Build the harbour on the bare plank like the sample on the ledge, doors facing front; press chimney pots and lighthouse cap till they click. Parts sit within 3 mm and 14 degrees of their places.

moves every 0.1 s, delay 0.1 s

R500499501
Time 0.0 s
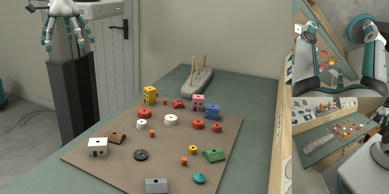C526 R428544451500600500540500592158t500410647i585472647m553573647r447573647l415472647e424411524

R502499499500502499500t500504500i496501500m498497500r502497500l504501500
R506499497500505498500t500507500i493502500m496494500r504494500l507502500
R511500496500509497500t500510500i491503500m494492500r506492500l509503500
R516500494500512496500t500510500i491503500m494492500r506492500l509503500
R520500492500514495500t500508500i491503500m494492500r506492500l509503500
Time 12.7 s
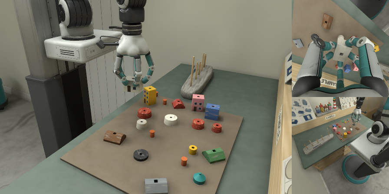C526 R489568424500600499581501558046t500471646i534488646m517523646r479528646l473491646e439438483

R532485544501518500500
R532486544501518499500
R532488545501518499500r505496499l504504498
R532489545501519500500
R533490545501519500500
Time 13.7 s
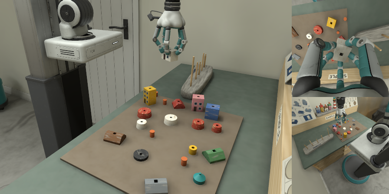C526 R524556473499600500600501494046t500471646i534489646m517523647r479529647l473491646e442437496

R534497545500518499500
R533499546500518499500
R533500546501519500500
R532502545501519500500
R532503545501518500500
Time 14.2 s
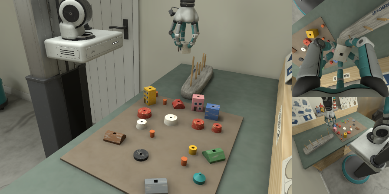C526 R542555497499600500592501461046t500471646i534489646m517523647r479529647l473491646e455441500

R532505545501518499500
R532508545500518499500
R531512544500518500500
R530516543501518500500
R528520540501518499500
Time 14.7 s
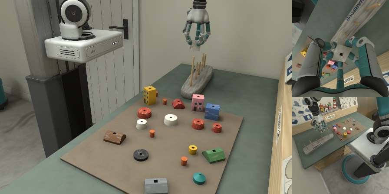C526 R560559522498600500574501433046t500471646i534489646m517523647r479529647l473491646e471449508

R524524535500517499500i494504498m495492496r506495497
R519525527500514499500
R512524517500511499500
R506519509501508499500
R502511504501505499500
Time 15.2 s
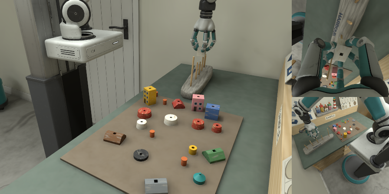C526 R572572539498600500553501415046t500471646i534489646m517523647r479529646l473491646e485461517

R501505502
R500503501500501500500
R499502500500501500500
hold
R498499499
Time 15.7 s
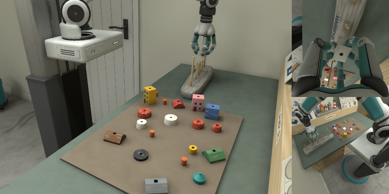C526 R573576540498600501548501412046t500471646i534489646m517523647r479529646l473491646e487464518

hold
hold
hold
hold
R499498498
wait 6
R495502498499501499500i494505498r505495499
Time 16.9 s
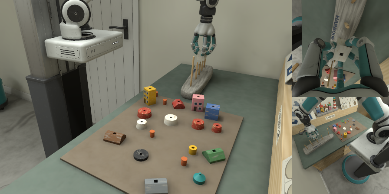C526 R573576540499600501548501412046t500471646i534489646m517523647r479529646l473491646e487464517

R493505497499501498500
R494507498500500498500
R497510499
R498514500
R498518500
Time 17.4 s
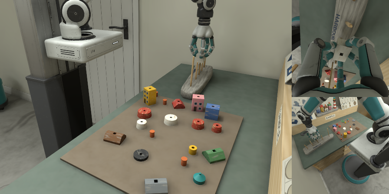C526 R571579539501600500547500412046t500472646i534489646m517523647r479529647l473491646e486463517

R498521499
R499524499
R499524499
R499522500
R498517500t500503499m494492496r505495497l503503499
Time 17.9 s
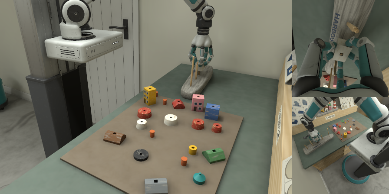C526 R571591539500600500547500412046t500472646i534489646m517523647r479529647l473491646e491468519

R498512500
R499506499
R499504499
hold
hold
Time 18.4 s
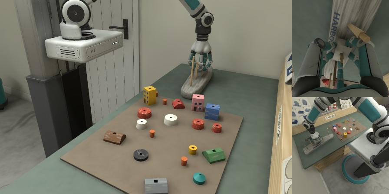C526 R571598539501600500547500412046t500472646i534489646m517524647r479529646l473491646e493472519

hold
Rt500502499i495503498m495494497r504496498l502502498
R499500500t500501500i498501500m498498500r501499500l501501500
Rt500499500i501500500m501500500r500501500l499500500
Rm501500500
Rt500499500i501500500m501500500r500501500l499500500
Rt500499500i501500500m500501500l499500500
Rt500497500i503499500m501503499r498502500l497499500
Rt500492500i506498500m505508499r496505500l492497500
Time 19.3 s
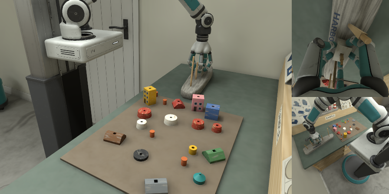C526 R571598539501600500547500412050t500470646i535488647m518525647r478530646l472491646e493472519

Rt500492500m505507500l492498500
Ri503499500m504504500r498503500l494498500
Ri499500500
Rr501499500
R498497499i498501500r502498500
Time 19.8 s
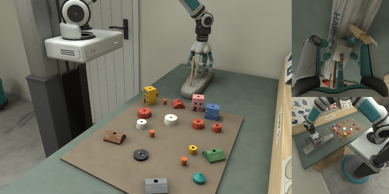C526 R571598539501600500547500412065t500461646i540487647m523532646r474535646l463488646e493472519

R498490499i498501500
R499479499r502498500
R499467499
R498458498t500501500i499500500m499499500l501501500
R497452491t500499500m500501500l499500500
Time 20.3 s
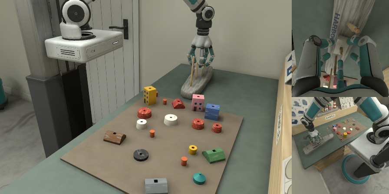C526 R571588539501600500547500412063t500461646i538488647m523532646r477532646l463488646e490468518

R495450483500499500500t500503500i495502499m497496499r503496499l505502499
R493454472500494500500t500501500i499500500m499500500r500499500l501500500
R491461464499488500500i499500500m499499500r500499500l501500500
R490471457499484500500t500504499i494502499m497495499r503495499l505502499
R489479455500482501500t500500501i499500500m500500501r501500500l500500501
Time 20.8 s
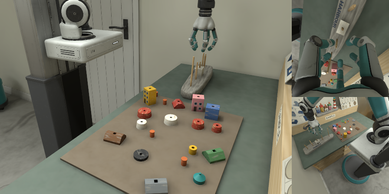C526 R569565526502600500557499418059t500463646i535488646m522530646r478530646l465489646e480456512

R489487454500482501500t500503499i495502499m497496499r503496499l504502499
R489492453499481500500t500498501i503499501m501502501r499502501l498499501
R488497452499481500500
R488499452500481500500i503499501l497499501
R488504452500481501500
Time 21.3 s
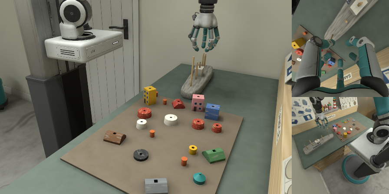C526 R563561501501600500582499442057t500463647i534489647m521529647r479529646l466489647e473450502

R489507452499481500500
R488511453499481500500
R489513454499481500500
R489518456500481500500
R490521458500481500500
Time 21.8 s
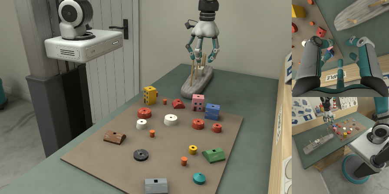C526 R558567476500600500597500474058t500463647i535489647m521530647r478530647l465489647e472450493

R490525461499482500500
R491527466499483500500
R493528475500485500500
R495525482500488500500
R497518489499491500500
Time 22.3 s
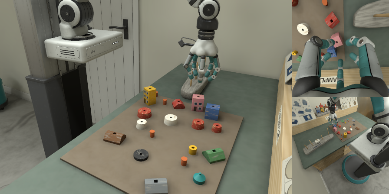C526 R554581459500600501600500505058t500463647i535489647m521530647r478530647l465489647e477455484

R497511495499494500500
R498506498
R498504499500499500500
hold
hold
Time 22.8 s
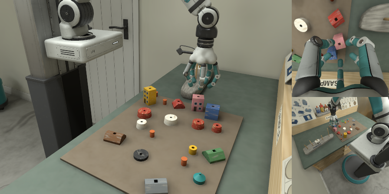C526 R553586457500600500599500513058t500463647i535489647m521530647r478530647l465489647e480458482

R499499500
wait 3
R499505499
R498511499500499499500
R498518500
R498522500
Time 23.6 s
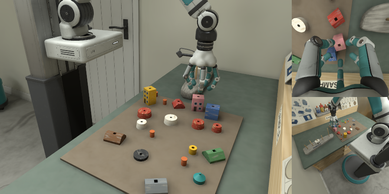C526 R553590456500600500599500514058t500463647i535489647m521530647r478530647l465489647e481459482

R499523500
R499520499t500503500i498501500m499498500r501499500l502501500
R499515499t500506500i495502500m497496500r503496500l505502500
R498510500t500506500i495502500m497496500
R499505500t500506500i495502500m497496500r503496500l505501500
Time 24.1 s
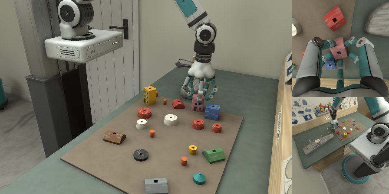C526 R553600457500600500599500514051t500467647i532490647m520527647r480528647l468490647e486464480

Rt500506500i495502500m497496500r503496500l505501500
Rt500501500i495502500m497496500r500499500l505501500
Ri495501500m497495500l503501500
Rt500504499i497500499m498498499r502496499l503501499
Rt500509497i493501497m496495497r505492497l508503496
Ri493502496m495495496r506491496l510503495
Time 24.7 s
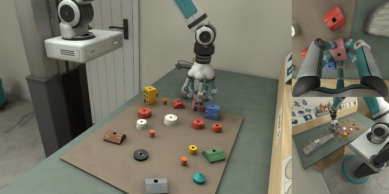C526 R553601457500600500599500514044t500471647i527492647m517522647r481526647l471491647e486465480

hold
R498493499i493501497l509502497
R498482500r505492497
R499469501i493500498m495496498
R500458503
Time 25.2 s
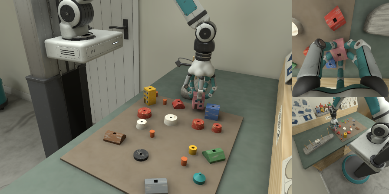C526 R553597457500600500599500514042t500472647i526493646m516522646r482526647l472491647e485463480

R501450507500502500500
R501446512500506500500
R502447518501514500500
R503450524501524500500
R505455529500531501500
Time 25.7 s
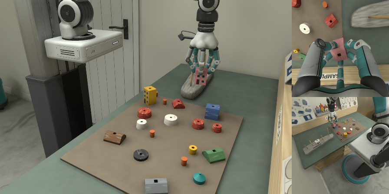C526 R554571463501600500600499499043t500472647i526493646m516522646r482526647l472491647e473452486

R506460534500533501500
R507465539501534500500i493499497m494497497l509502496
R506471544501535500500
R507478547500535500500
R508485549500534500500
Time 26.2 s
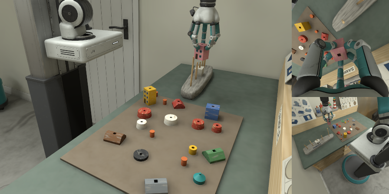C526 R558552484500600500581500441042t500472647i526492646m516522646r482526647l472491647e467446495

R509493551501534500500
R509501551501535500500
R508509549500534500500i494498498m495498498
R507518546500534500500
R505524538501531500500
